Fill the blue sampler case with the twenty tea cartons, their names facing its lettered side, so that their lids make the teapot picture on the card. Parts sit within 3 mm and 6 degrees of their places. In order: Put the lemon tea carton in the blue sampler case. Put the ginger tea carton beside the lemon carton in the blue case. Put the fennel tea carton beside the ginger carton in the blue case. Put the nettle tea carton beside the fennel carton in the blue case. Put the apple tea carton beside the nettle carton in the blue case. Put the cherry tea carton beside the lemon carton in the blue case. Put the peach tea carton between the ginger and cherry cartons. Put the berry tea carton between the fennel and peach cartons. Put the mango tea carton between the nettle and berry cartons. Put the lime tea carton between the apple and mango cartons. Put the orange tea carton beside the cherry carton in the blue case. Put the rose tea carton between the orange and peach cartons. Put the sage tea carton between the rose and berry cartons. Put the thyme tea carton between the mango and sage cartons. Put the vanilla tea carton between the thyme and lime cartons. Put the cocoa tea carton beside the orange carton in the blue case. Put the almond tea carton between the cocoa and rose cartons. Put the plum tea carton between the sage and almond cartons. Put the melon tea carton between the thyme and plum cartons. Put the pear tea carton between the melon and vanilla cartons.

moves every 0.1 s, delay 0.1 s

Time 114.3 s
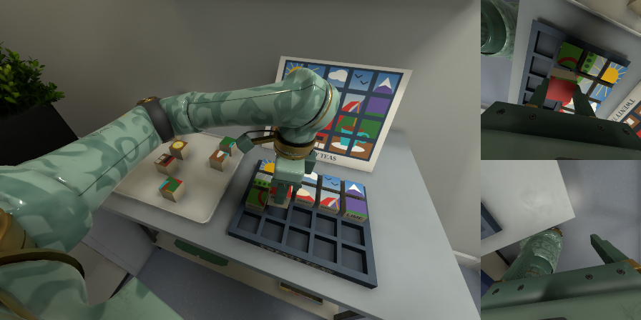C545 R595594246500600499587500451110e630544184 L526587315500600500529500596045e460553335 E530545

L501507499
L500505499
L500503499
hold
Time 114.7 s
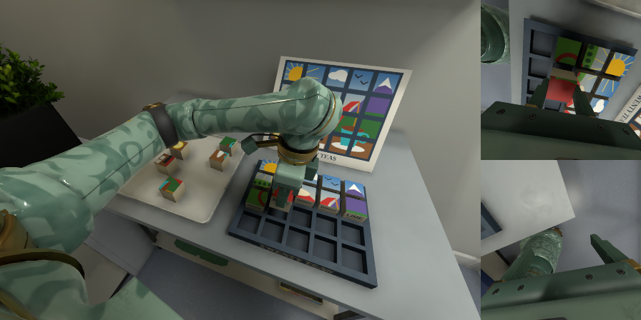C545 R595594246500600499587500451110e630544184 L527590315500600500534500594045e461556334 E530545

L499500500
hold
hold
L500505500
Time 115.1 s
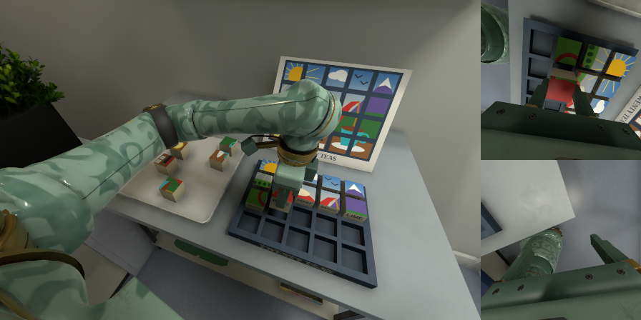C545 R595594246500600499587500451110e630544184 L527590315500600500534500594045e461556334 E530545

L499510500
L499513499
L499514499
L500513499
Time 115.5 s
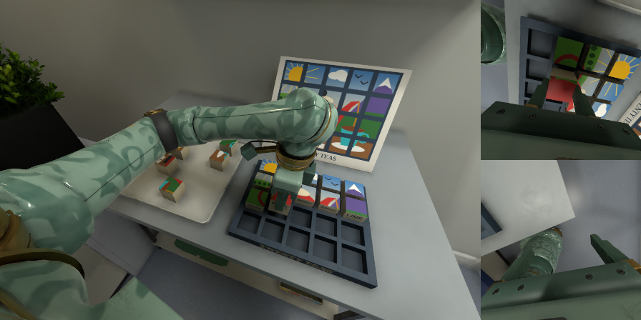C545 R595594246500600499587500451110e630544184 L527595315500600500534500594045e460561333 E530545

L500511500
L500510500
L499510499
L499509499
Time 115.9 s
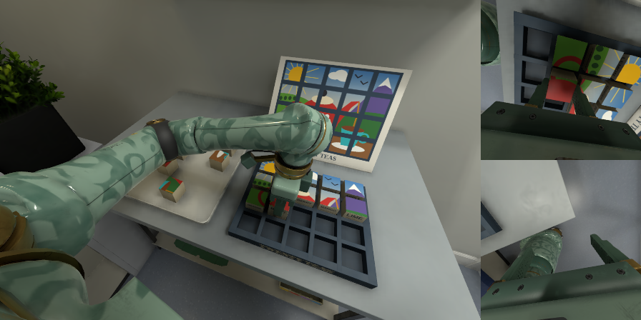C545 R595594246500600499587500451110e630544184 L527600315500600500534500594045e459565332 E530545

L500507499500500500510
L500503500500500500504
hold
hold
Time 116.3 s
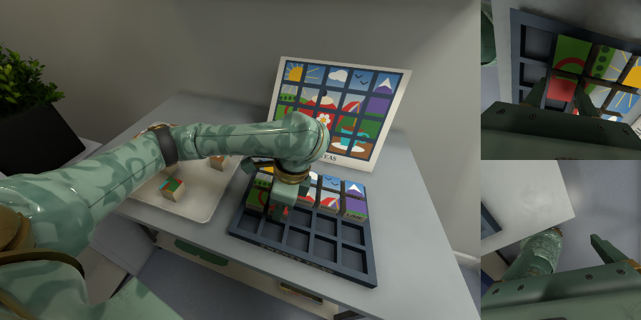C545 R595594246500600499587500451110e630544184 L527602315500600500534500594049e459567331 E530545

hold
hold
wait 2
L500492499
L499482499
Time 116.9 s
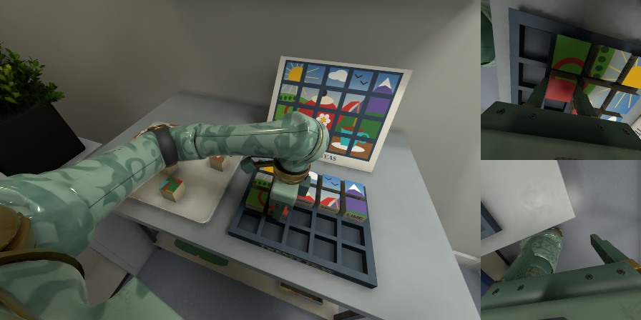C545 R595594246500600499587500451110e630544184 L527602315500600500534500594049e459565332 E530545

L497474501
L493471502500498500513
L481477505500493500500
L466486509500488500500e466488505
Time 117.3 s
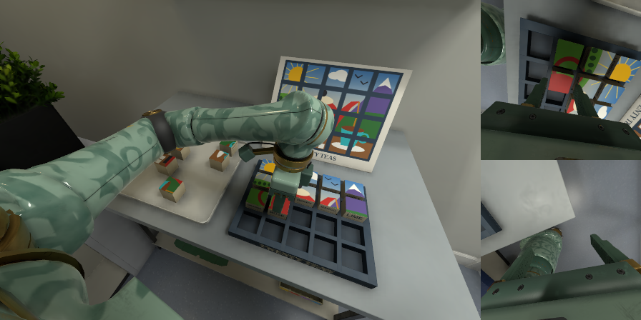C545 R595594246500600499587500451110e630544184 L525592315500600500532500595062e458557334 E530545

L452494513500484500500
L443498516500481500500
L439500517500479501500
L438500517500479501500
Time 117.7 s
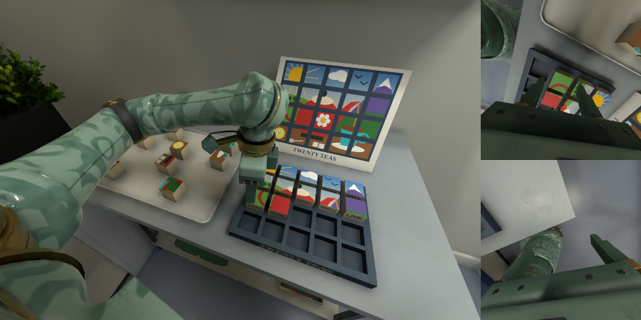C545 R595595246500600499587500451110e630544183 L503589321501600500506500600062e430552334 E530545

L438500516499479501500
L438500516499479501500
L438501517500479501500
L437500517500478501500
